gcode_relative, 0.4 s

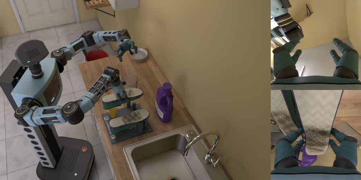R 527 73 1127, 21 13 -97, -51 86 0, 64, tips 19 -38 131, 19 42 131, -19 45 131, -19 -42 131. L 539 190 1371, 26 -96 14, 82 29 49, 85, tips 19 51 130, 19 -50 131, -19 -50 131, -19 50 131. Base. Camera 773 -930 2325, -11 66 -74, 99 17 1

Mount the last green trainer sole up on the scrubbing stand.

T1 G91 G1 X2.4 Y-0.3 Z-32.1 A0.6 B0.0 C0.1 S48.9
